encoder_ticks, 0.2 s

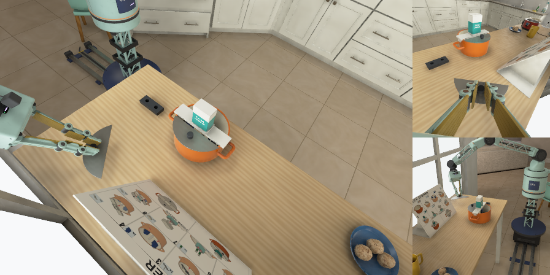R joints 56 69 58 49 69 56, 790 -686 966, 53 47 -70, 67 -74 2, 20. Torso joints 235. Base. Camera 1190 -725 1539, -23 45 -86, 78 61 12
2680,2834,2710,2607,2833,2689,20,235,0,0,2048

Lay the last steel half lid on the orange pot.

2649,2791,2744,2587,2841,2691,0,235,0,0,2048
